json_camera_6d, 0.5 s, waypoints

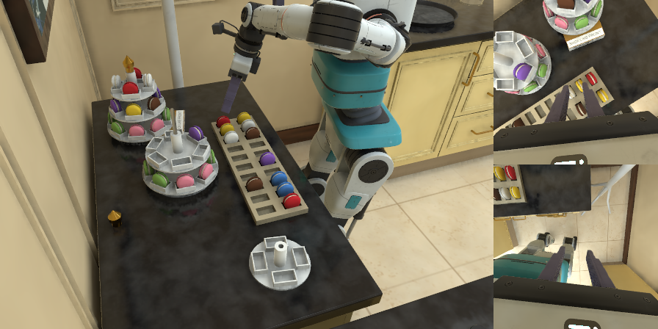R 101 -492 1303, 0 77 64, -10 -64 77, 50. L -55 -169 1115, -31 71 63, 12 -63 77, 31. Base. Camera 707, -1 -77 -64
{"right": {"position": [0.101, -0.492, 1.303], "rotation": [-0.995, 0.069, -0.075, -0.102, -0.636, 0.765], "gripper": 0.050}, "left": {"position": [-0.055, -0.169, 1.115], "rotation": [-0.944, -0.311, -0.109, 0.119, -0.631, 0.767], "gripper": 0.031}, "base": [0.000, 0.000, 0.000]}

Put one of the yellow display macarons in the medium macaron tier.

{"right": {"position": [0.101, -0.492, 1.303], "rotation": [-0.995, 0.069, -0.075, -0.102, -0.635, 0.766], "gripper": 0.050}, "left": {"position": [-0.006, -0.176, 1.206], "rotation": [-0.906, -0.054, -0.419, -0.304, -0.604, 0.736], "gripper": 0.031}, "base": [0.000, 0.000, 0.000]}
